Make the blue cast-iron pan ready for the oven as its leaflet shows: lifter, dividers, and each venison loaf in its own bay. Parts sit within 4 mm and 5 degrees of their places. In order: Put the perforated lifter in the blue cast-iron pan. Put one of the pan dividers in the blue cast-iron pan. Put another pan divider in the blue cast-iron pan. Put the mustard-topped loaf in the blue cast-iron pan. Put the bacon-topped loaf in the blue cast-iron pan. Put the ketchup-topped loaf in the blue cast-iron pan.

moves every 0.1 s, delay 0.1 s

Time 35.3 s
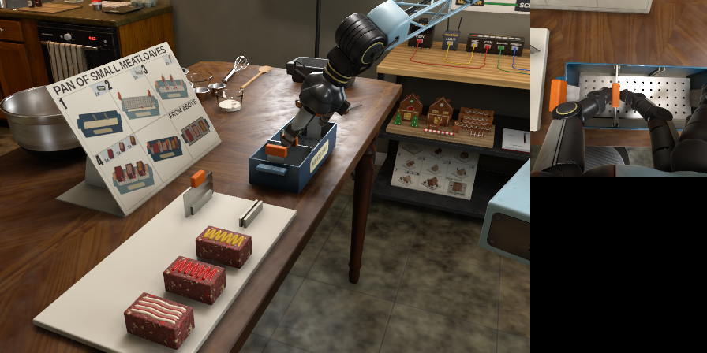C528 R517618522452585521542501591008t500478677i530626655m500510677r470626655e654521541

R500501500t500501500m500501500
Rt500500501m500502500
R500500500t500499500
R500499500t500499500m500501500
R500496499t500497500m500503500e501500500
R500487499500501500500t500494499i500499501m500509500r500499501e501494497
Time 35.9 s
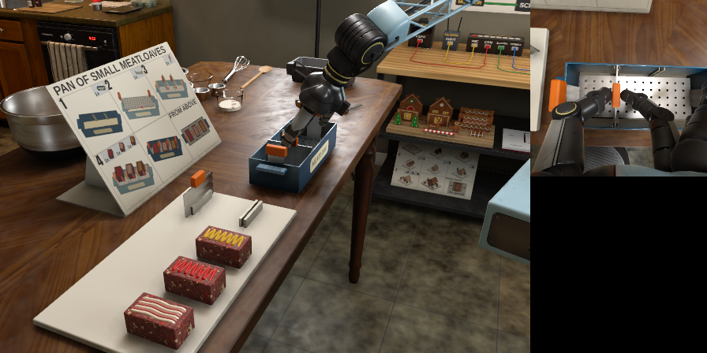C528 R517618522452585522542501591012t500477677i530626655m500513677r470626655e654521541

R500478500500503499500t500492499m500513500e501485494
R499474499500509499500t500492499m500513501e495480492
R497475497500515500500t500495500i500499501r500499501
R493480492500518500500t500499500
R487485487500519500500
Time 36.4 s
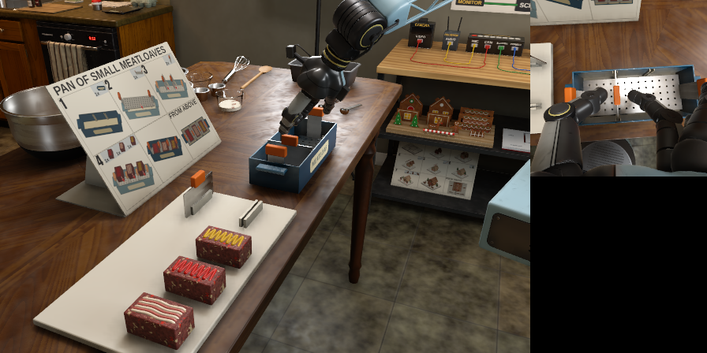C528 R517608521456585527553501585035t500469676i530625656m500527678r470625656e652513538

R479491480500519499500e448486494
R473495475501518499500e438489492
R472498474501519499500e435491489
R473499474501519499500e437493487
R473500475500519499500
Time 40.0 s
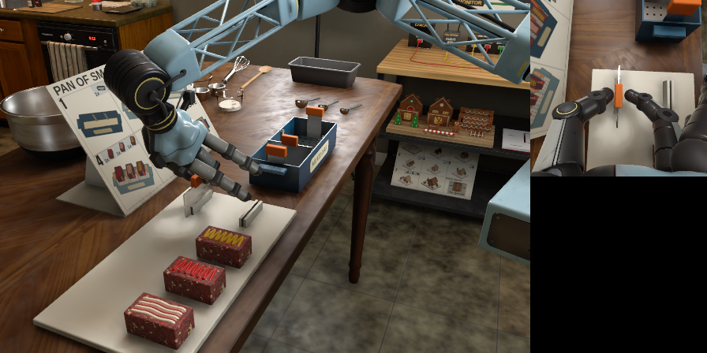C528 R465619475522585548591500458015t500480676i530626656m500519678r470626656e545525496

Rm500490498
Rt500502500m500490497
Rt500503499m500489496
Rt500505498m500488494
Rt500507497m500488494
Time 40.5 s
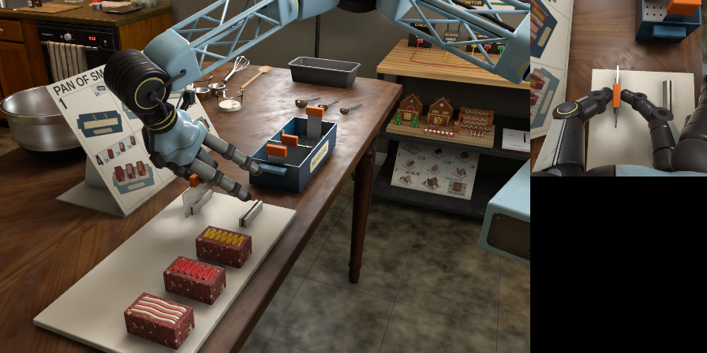C528 R465619475522585548591500458009t500479677i530626656m500512677r470626656e545525496

Rt500508497
R501498500t500510496m500488494
R500489500
R500479500500499501500
R501469500499494500500e510484503
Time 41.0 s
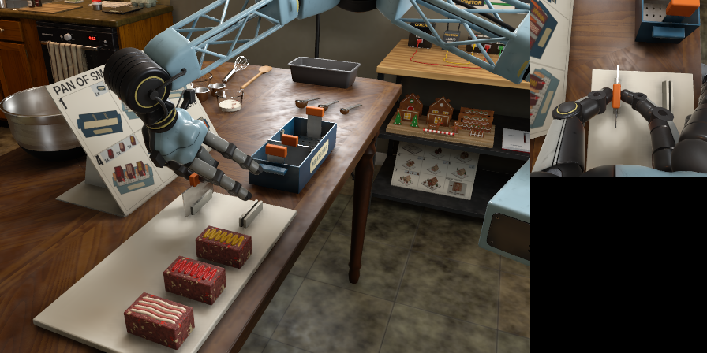C528 R465617475522585548591500458008t500480676i530626656m500511677r470626656e546524496

R502464500499489500500e513480504
R503461502499485500500e518474505
R505461504499482499500e522473508
R511467511499481499500e528475514
R517477519499481499500e535478521
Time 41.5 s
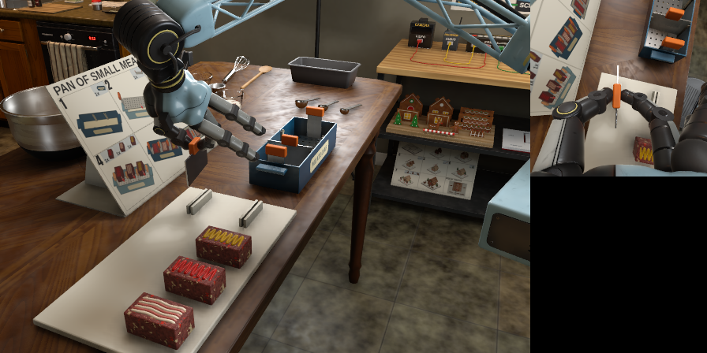C528 R466599475511586550598499479008t500480676i530626656m500511677r470626656e554512498

R524487527499481499500e543482528
R529494532498481500500e549485533
R531498535498482500500e552489534
R531499535499482499500e554485527
R530500534499483499500e554484521
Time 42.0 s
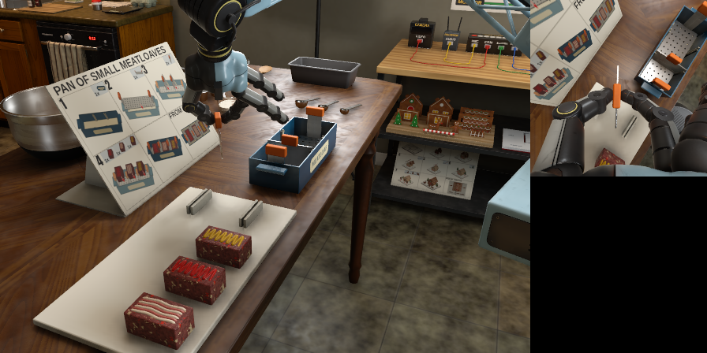C528 R479592489494587550599498515008t500480676i530626656m500511677r470626655e578502513

R529499533499483499500
R530499535498482500500e559482514
R531499536498482500500e561467499
R532498536499481499500e560458486
R532499536499481499500e556459479
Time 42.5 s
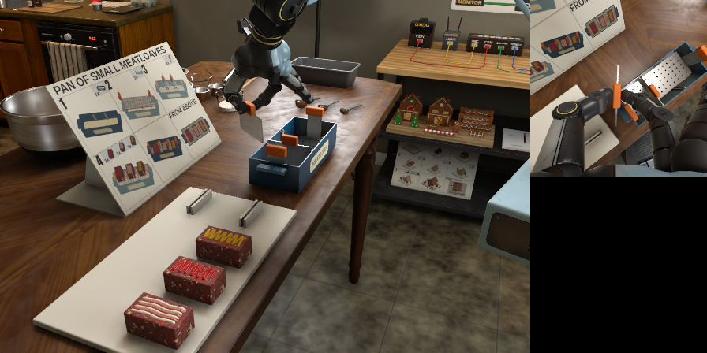C528 R495592508479587544588497547008t500480676i530626655m500511677r470626655e608491520

R532500537498481500500e553463476
R532499537498481500500e548468476
R531498536498481500500e541475479
R529499535498482499500e541490492
R528501535499482499500
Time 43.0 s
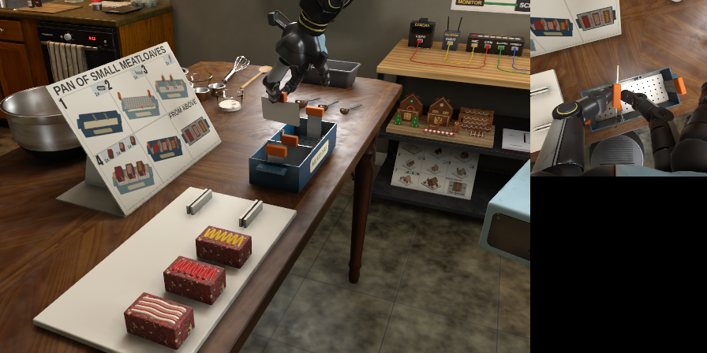C528 R512592526467589532565497576008t500480676i530626655m500511677r470626655e635473508

R529505535499482500500
R524512528499485500500
R515519517499491500500
R505519507
R502510502
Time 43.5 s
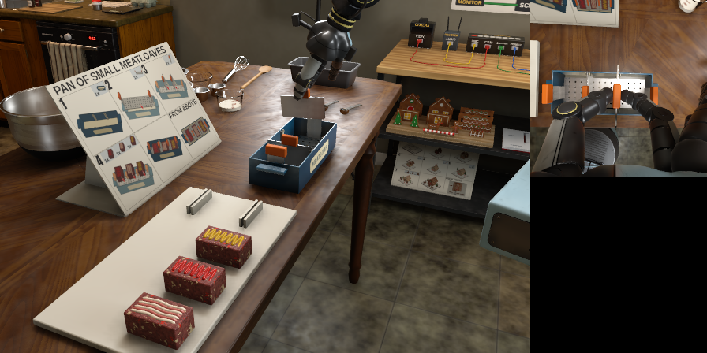C528 R525597541460589520542498591008t500480676i530626655m500511677r470626655e655483517

hold
hold
hold
R500506502498500501500
R500512502497500502500
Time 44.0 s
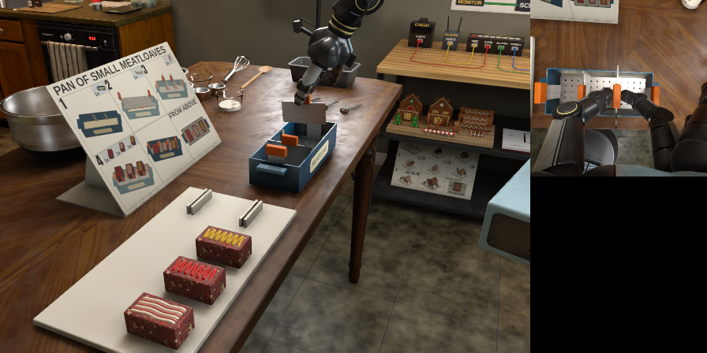C528 R526599542460589520541498591008t500480676i530626655m500511677r470626655e655484518

R500514503
R499512501499500501500
R498510500
R498511501
R498511501501500501500
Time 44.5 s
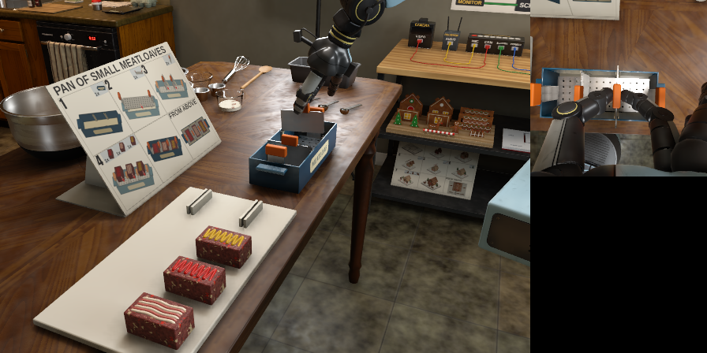C528 R525606543458589517541502591008t500480676i530626655m500511677r470626655e655489522

R500512499502500503500
R504515499502501505500
R505518498502501506500
R504518498502500504500
R502516499
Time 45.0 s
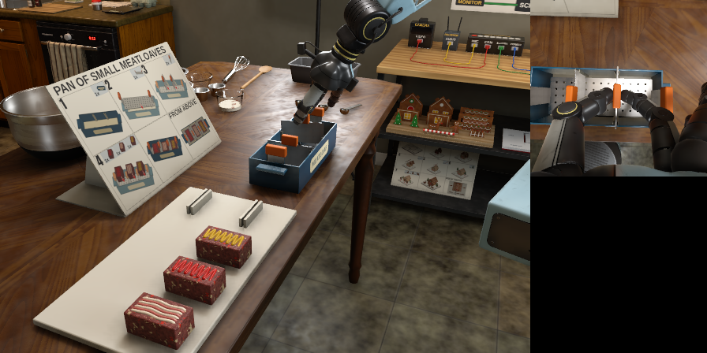C528 R526613542453586520542502591008t500480676i530626655m500512677r470626655e654489523

R501510500
R501505500
hold
R500501500
hold
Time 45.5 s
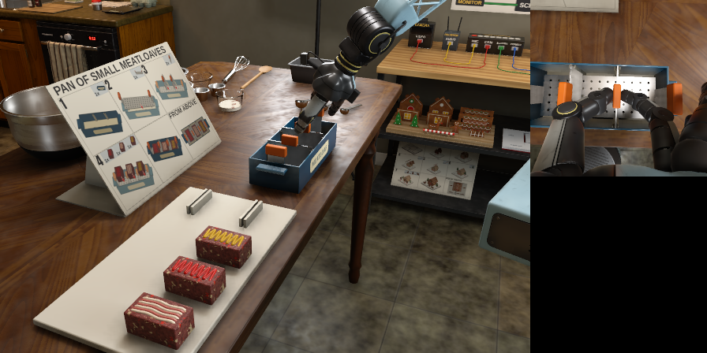C528 R526618542452585520542502591008t500480676i530626655m500511677r470626655e653491524

hold
R500501500t500501500m500497499
Rt500499500m500499500
Rm500501500
R500500500
R499499500t500500499m500501500
R499496500t500499500m500501500
R500488500t500495500m500505500
R500478499500502500500t500490500i500499501m500512500r500499501
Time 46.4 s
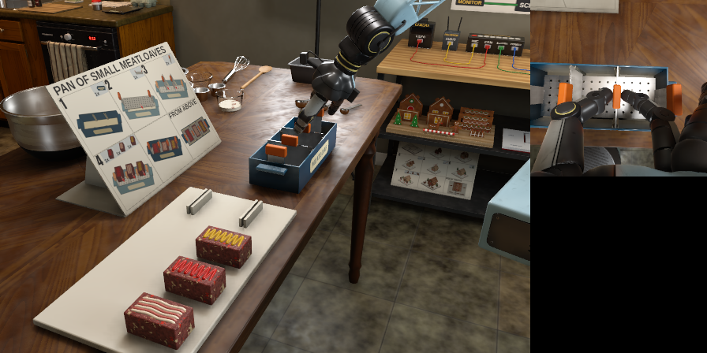C528 R526617542452585520541502591012t500478676i530626655m500514677r470626655e653491524

R499471497500508500500t500489500m500514501e501479483
R497469491499513500500t500488500m500515501
R491476477499516499500t500489500m500513501
R485485463499517499500t500488500m500513500
R480494453499517499500t500488500m500512500e458481482
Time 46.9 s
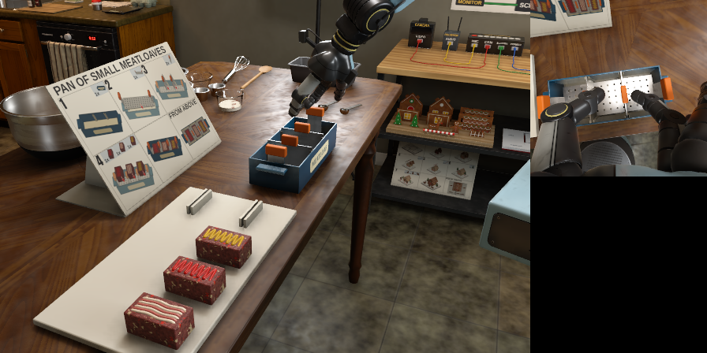C528 R524604535457586528559503581046t500463676i530625656m500533678r470625656e649479514

R480498450499517499500t500487500m500512500e455488487
R480500450499517499500t500487500m500512500e452491488
R480500450499517498500t500487500m500512500e454499493
R481500452499516498500t500487500m500512500e455504496
R482500455499516499500t500488500m500512500e455504493
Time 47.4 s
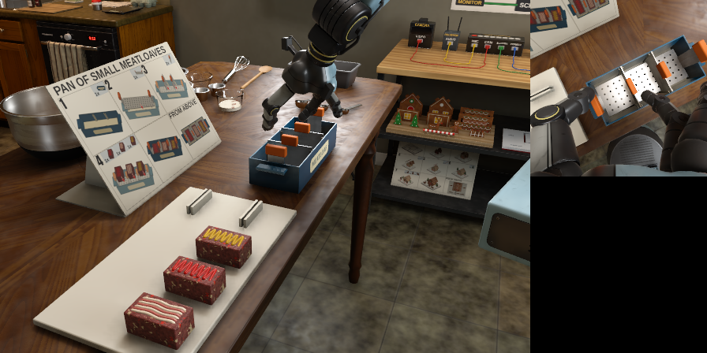C528 R513603509469587539582503558082t500446676i530625656m500551678r470625656e626473507

R482500456499516499500t500489500m500511500
R482500455499515499500t500494500
R483500455498515499500
R483501456498515498500
R482502456499515498500e452511486
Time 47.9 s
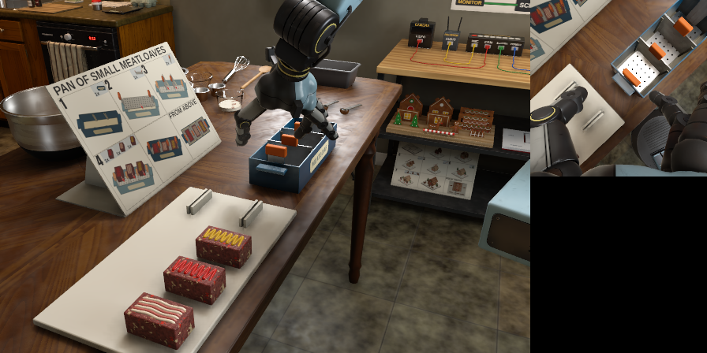C528 R504603486482588544595504531104t500435676i530625656m500563678r470625656e601474501

R481503455499516499500e452514484
R482505455499516499500e453515482
R482507454499516499500e452517479
R481509454499517499500e452519478
R481512453499518499500e453523476
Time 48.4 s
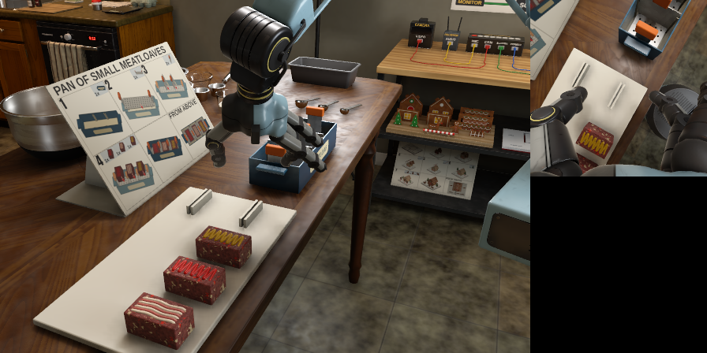C528 R494605462497589545600503501105t500435676i530625656m500563678r470625656e576481491

R481515452499518499500
R481517453498517499500
R482519454498517499500
R484518461499515499500
R487515468499512500500
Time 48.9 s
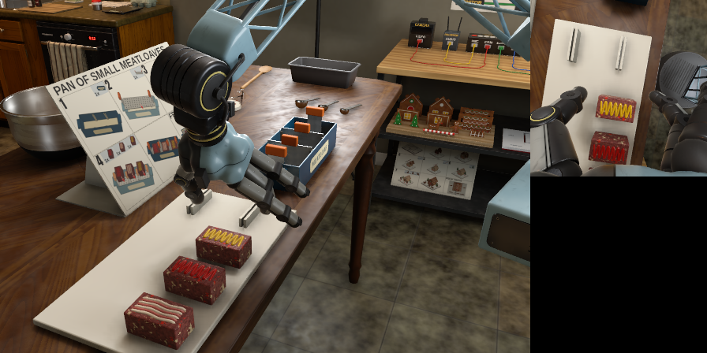C528 R484614437514590541595500468105t500435676i530625656m500563678r470625656e551495478

R493509481499508500500
R498504493
hold
hold
hold
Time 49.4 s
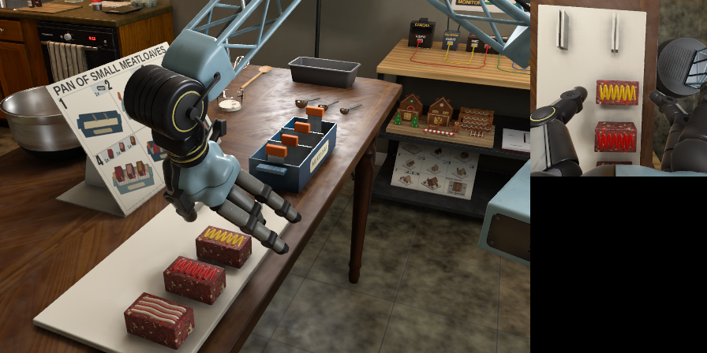C528 R481618430518590539591499459105t500435676i530625656m500563678r470625656e544501472

hold
R500510502
R501520502500500501500e494511504
R501524502e492514504
R501521501
R500512500
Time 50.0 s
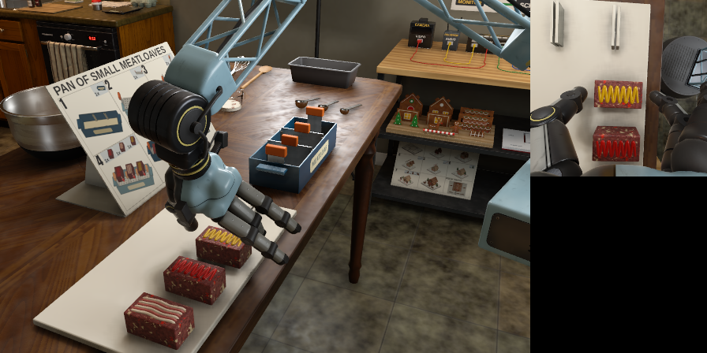C528 R481625431517591539591500459105t500435676i530625656m500563678r470625656e542505473

hold
R501500500
hold
hold
hold
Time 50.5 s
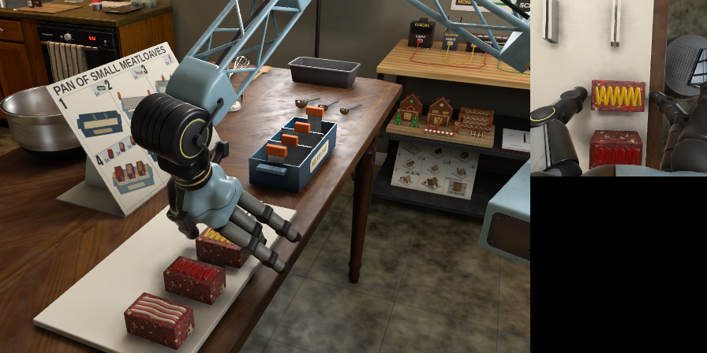C528 R481628431517591538591500459105t500435676i530625656m500563678r470625656e540506473

Rt500506500m500497500
Rt500507500m500496500
Rm500495500
Rt500502500m500495500
Rm500495500
Rt500501500m500495500
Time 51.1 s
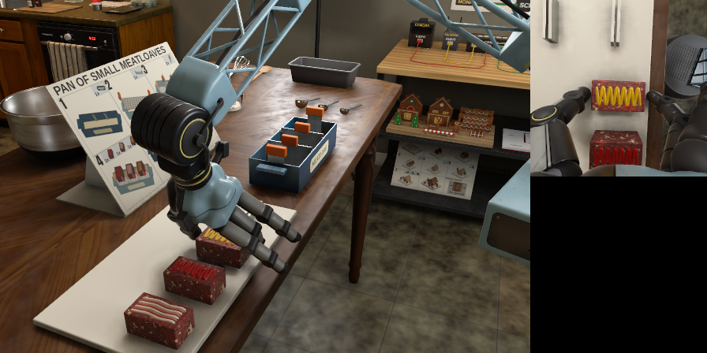C528 R481628431517591538591500459094t500441676i530625656m500558678r470625656e541506473

Rt500502500m500495500
Rt500503500m500495500
Rt500503500m500495500
Rt500503500m500495500
Rt500503500m500495500
Rt500503500m500495500
Rt500504500m500495500
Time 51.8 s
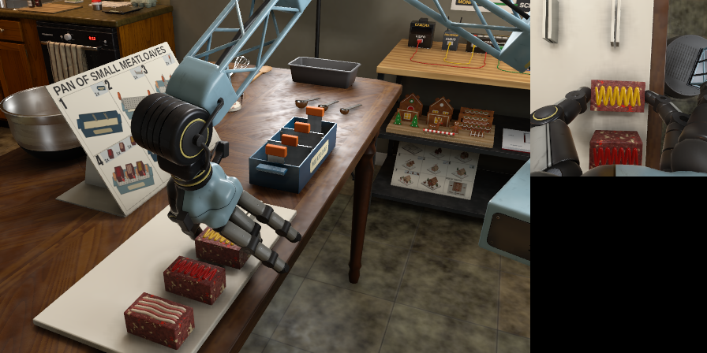C528 R481628431517591538591500459082t500444676i530625656m500550678r470625656e541506473

Rt500504500m500495500
Rt500504500
Rt500504500m500495500
Rt500505500
hold
Rm500495500
Rt500504500
Rt500505500
Rm500500499
hold
Rt500502499i500499501m500496499r500499501
Rt500504499i500495504m500489499r500495504
Rt500506499i500493506m500488499r500493506
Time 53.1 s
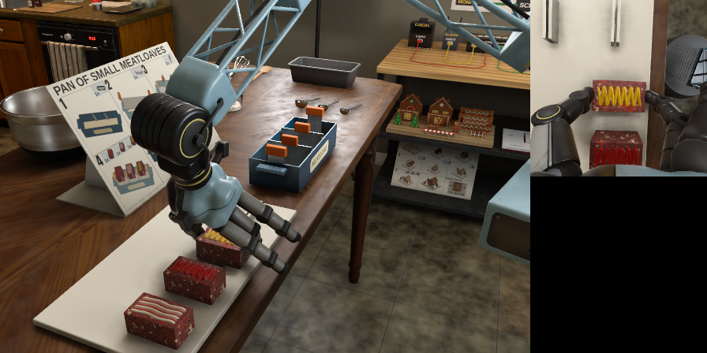C528 R481628431517591538591500459078t500449676i530625657m500550678r470625657e541506473

R500491500i500492506m500489499r500492506
R500476500t500507499i500492506m500490499r500492506
R500461500i500492506m500490499r500492506
R501450501t500507499i500492505r500492505
R504449509i500492505m500490499r500492505
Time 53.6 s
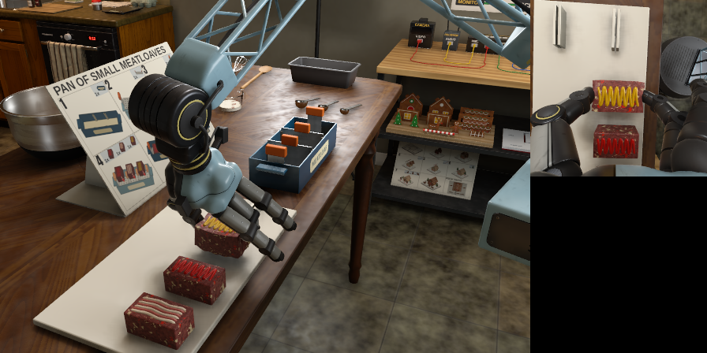C528 R481619431517591538591501459071t500451676i530614665m500545678r470614665e544501473

R509457524t500507500i500492505r500492505e527475513
R515471538i500492505r500492504e530480522
R518487547t500507500i500492504r500492504
R520496550i500492504m500490499r500493504
R521499551t500507499i500493504
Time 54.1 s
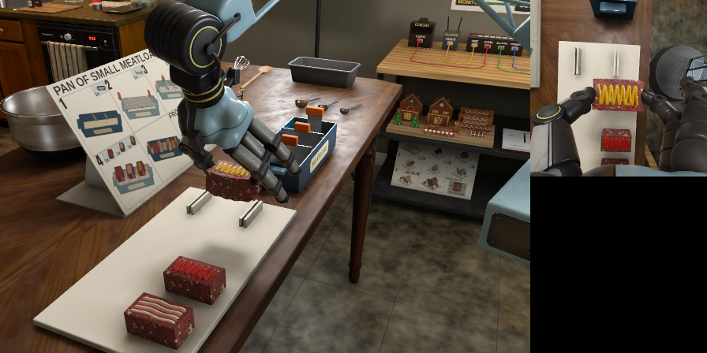C528 R487600445517591538591501459068t500452676i530602672m500544678r470602672e559488480

R521499552r500496503
R521500552i500497502r500496502e531492524
R520500551e531493523
R520499551500500500500e532493521
R520499551
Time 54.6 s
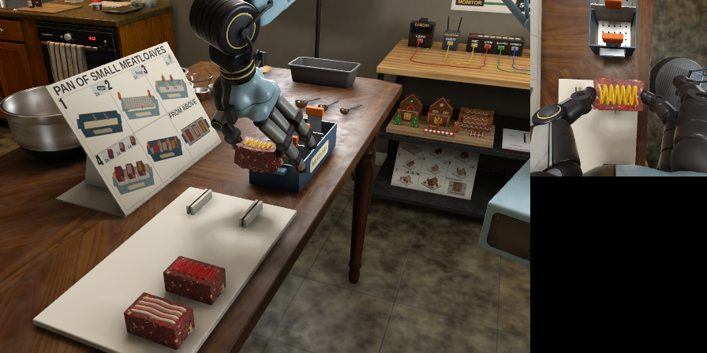C528 R499600473517591538591500459067t500453676i530595676m500543678r470595676e576482493

R521499551
R521499551
R521499551
R521500551e530498516
R521500551e529500516
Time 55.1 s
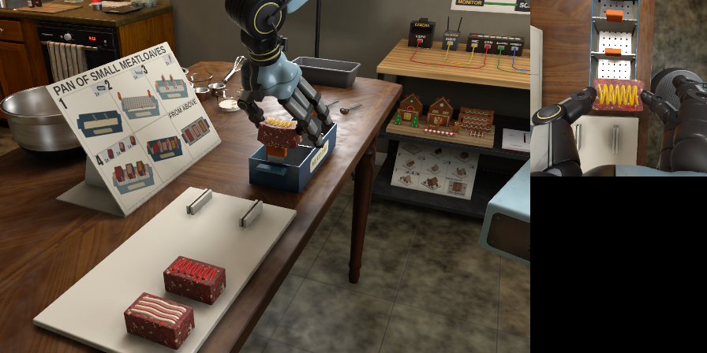C528 R510600500517591538591500459067t500453676i530595676m500543678r470595676e593479502

R520499552
R520499551
R521499551
R521499552
R520501551e525505513
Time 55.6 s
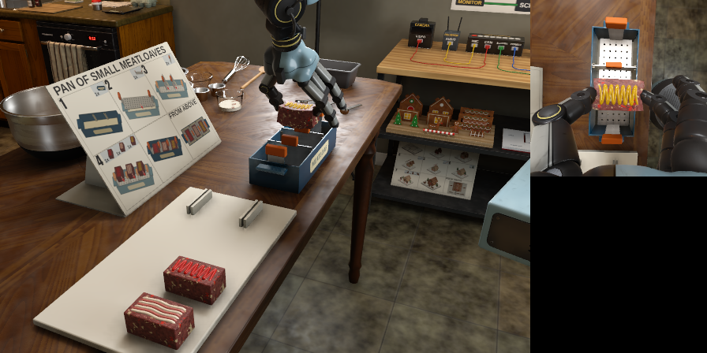C528 R522600528517591538591500459067t500453676i530595676m500543678r470595676e608479509

R520505550e523508515
R517513541
R510521525
R504520510501500501500
R501510502
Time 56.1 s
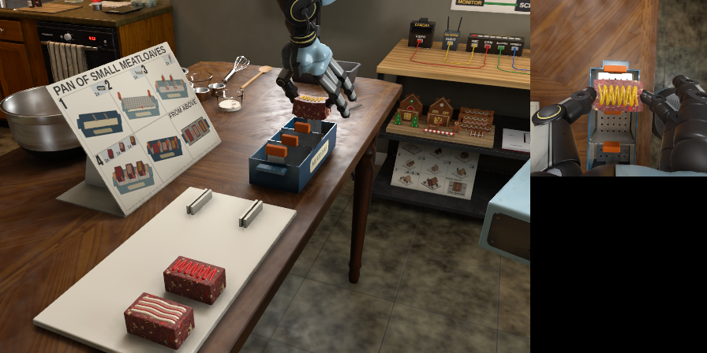C528 R531606550517591538591500459067t500453676i530595676m500543678r470595676e617483516

R501501499
hold
hold
hold
hold
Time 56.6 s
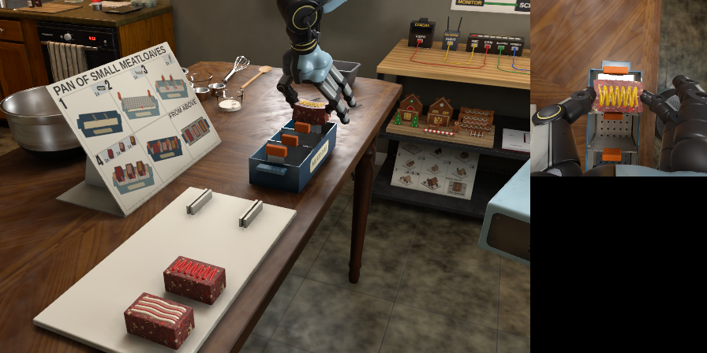C528 R531608551517591539591501459067t500453676i530595676m500543678r470595676e617484517

hold
hold
hold
hold
R500500500
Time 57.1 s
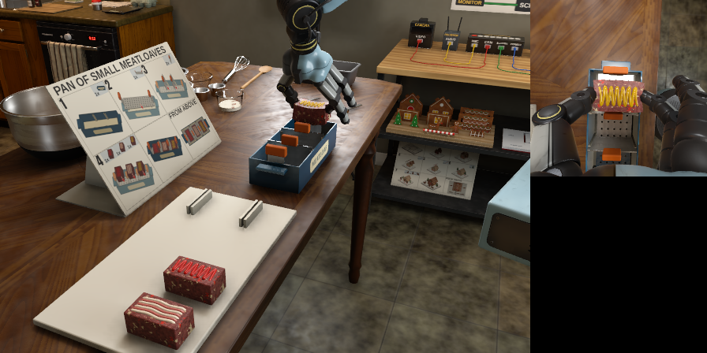C528 R531608551517591539591501459067t500453676i530595676m500543678r470595676e617484517

hold
hold
hold
hold
hold
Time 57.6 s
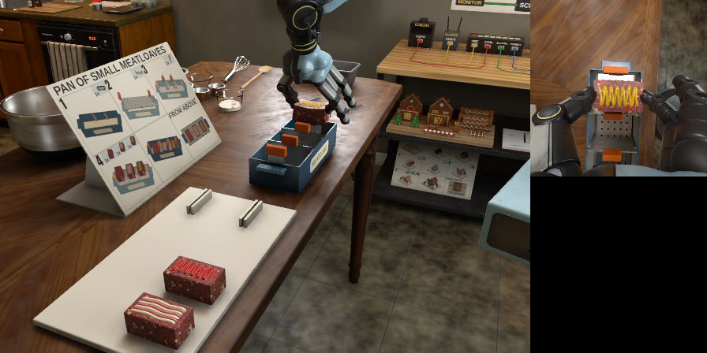C528 R531608551517591539591501459067t500453676i530595676m500543678r470595676e617484517

R497508501498500495500
R495516502496500490500
R493521502495499488500
R497519500495499489500
R501515499496500490500
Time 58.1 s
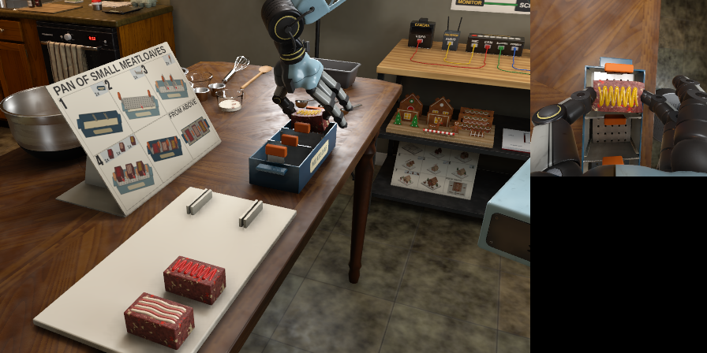C528 R530615552529590533591486460067t500453676i530595676m500543678r470595676e609491521

R503512499497500491500
R504509497497500492500
R505506497497500494500t500507499
R503503498498500496500
Rm500490498
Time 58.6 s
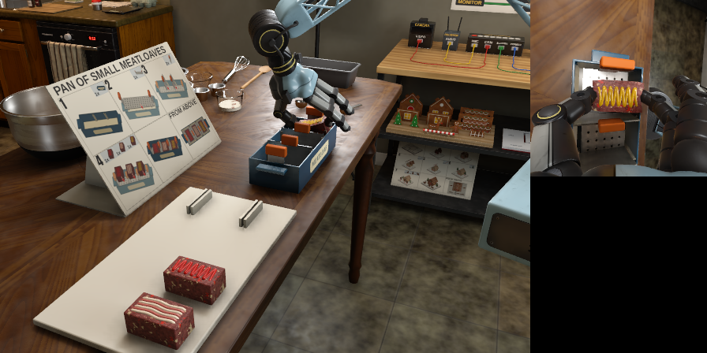C528 R532621551541587528588471461066t500453676i530595676m500542678r470595676e601499524

hold
hold
Rm500491499
R501500500m500492499
R504499499t500501500i500509495m500499500r500509496
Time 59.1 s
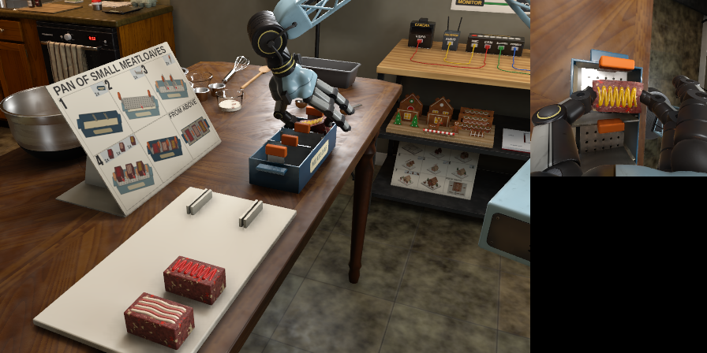C528 R532621551542587527587470461065t500453676i530595676m500541678r470595676e600500524

R506500498501500501500t500491501i500522487m500511501r500517491
R507503497502500503500t500486500m500518500r500522487
R507507497502500506500t500487500i500516489m500517500
R508509498503500508500t500491499i500513490r500515489e517494502
R507510499505500510500m500505500e519493502
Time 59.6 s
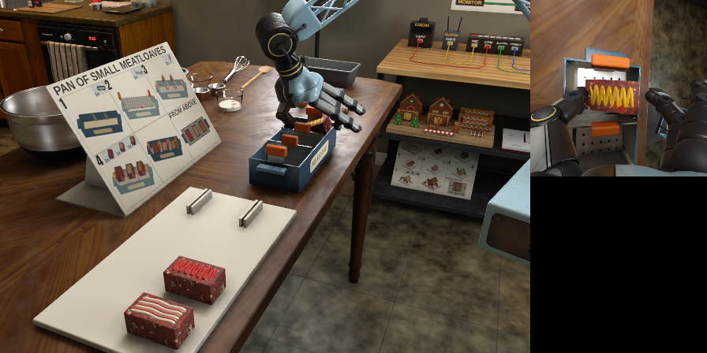C528 R534623550536588530589477461098t500437676i530617663m500558678r470617664e604498523

R504513500505500512500m500501500e517493501
R501514501505500513500i500501499e515493500
R500514503505500513500t500501500r500501499e513496500
R499513504505500512500t500501500e512497501
R498511504505500510500e508499502
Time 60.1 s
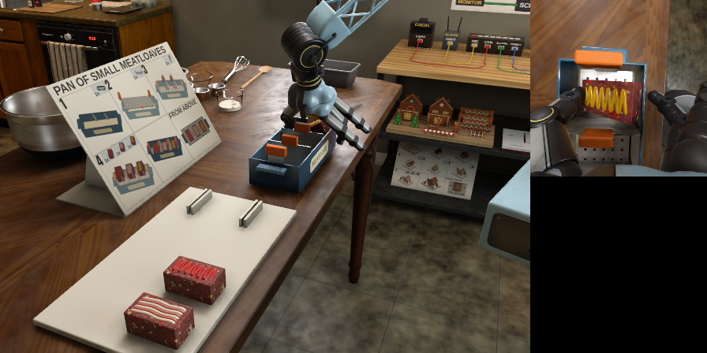C528 R535629550516591539591502460102t500436675i530624657m500561678r470624657e613494524

R498509503503501508500t500501501e505500501
R498505502501501505500e504500501
R499500501501501502500e502500500
R499497501501500501500
R499495500500500501500
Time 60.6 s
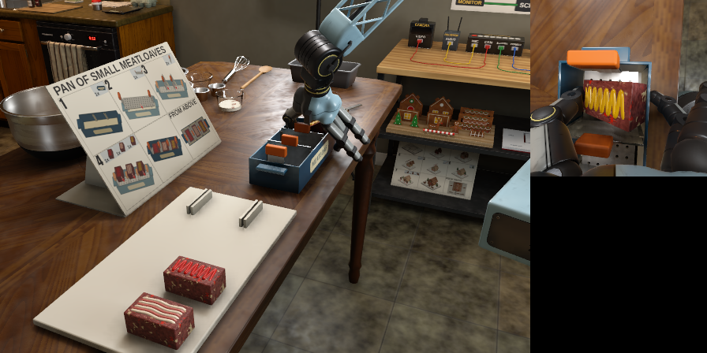C528 R535632551505590544590514460101t500437676i530625657m500561678r470624657e616493524

R499492499
R499489499499500498500t500500499
R498484499498500494500
R498480499497500492500t500500499
R500479498496500491500
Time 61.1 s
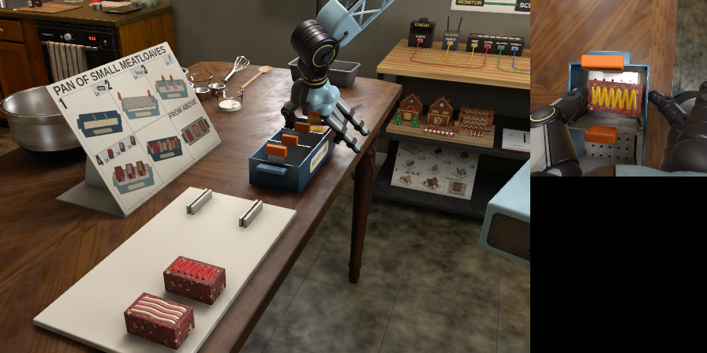C528 R534626550509590542591509460100t500438676i530625657m500561678r470624657e616490522

R500480498496500492500
R500488499
hold
hold
hold
